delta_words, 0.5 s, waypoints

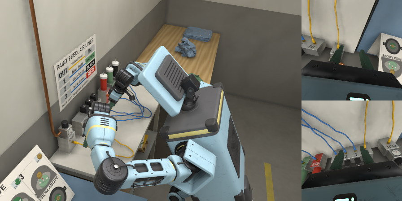R -143 888 1186, -33 94 4, -27 -5 -96, 50. L -215 886 914, -30 95 12, -27 3 -96, 50. Base. Camera 1059, 5 57 82, 100 -8 0

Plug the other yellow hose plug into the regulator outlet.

R right 2 up 1 away 1 tipaway 0 L up 1 near 1 tipaway 0 B500500500
